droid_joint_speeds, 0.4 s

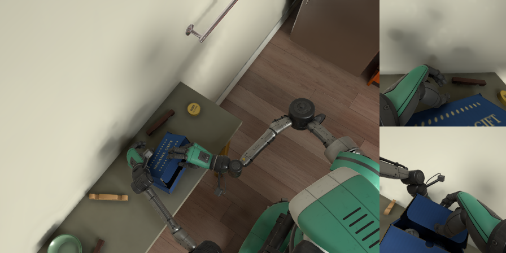R joints 87 30 -86 109 -11 -62 96, 622 59 136, 72 31 -62, 63 7 77, 46, tips 15 17 124, 24 78 125, 6 79 125, -10 40 62, -21 39 56. L joints 78 17 -41 50 67 -54 36, 762 66 60, 1 -72 -70, -99 -10 9, 24, tips 15 -27 125, 23 -66 126, 7 -66 126, -10 -40 65, -22 -39 59. Torso joints 180. Base. Camera 316 347 1456, 24 -30 -92, -82 -57 -3

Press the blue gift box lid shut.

[-0.09, 0.03, -0.07, 0.07, -0.13, -0.05, 0.09, 0.59, -0.001, 0.008, 0.000, 0.000, -0.005, 0.000, 0.000, -0.006, 0.000, 0.000, 0.001, -0.002, -0.001, 0.001, -0.002, 0.00, 0.00, 0.00, 0.00, 0.00, 0.00, 0.00, 0.75, 0.000, 0.000, 0.000, 0.000, 0.000, 0.000, 0.000, 0.000, 0.000, 0.000, 0.000, 0.000, 0.000, 0.000, 0.000, -0.001, 0.000, 0.000, 0.000]
